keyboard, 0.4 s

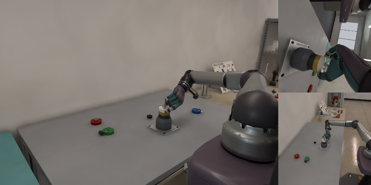R 147 386 974, -79 61 -7, 9 0 -100, 35, tips 15 12 124, 15 79 125, 6 45 63, -10 43 56, -22 42 51. Base. Camera 500, 1 30 95, 100 -3 0

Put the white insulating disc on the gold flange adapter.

> d6 r2 w1 e1 z8 thumb -1 -27 2 index -2 26 3 middle 0 -1 1 ring 0 0 1
